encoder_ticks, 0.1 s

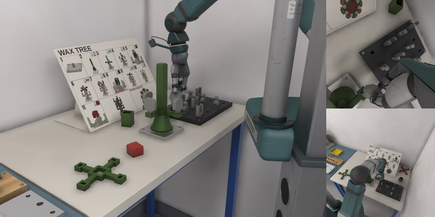R joints -56 30 98 63 77, 287 408 918, -65 8 -76, 68 -38 -63, 1, tips 16 35 125, 16 58 126, 6 44 66. Torso joints 580. Base. Camera -727 365 1220, 94 8 -34, 9 -100 1
1406,2389,3164,2768,2926,1,16,35,125,16,58,126,6,44,66,580,0,0,2048

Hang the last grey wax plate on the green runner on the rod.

1395,2388,3163,2769,2928,0,17,41,123,17,52,124,6,44,67,580,0,0,2048
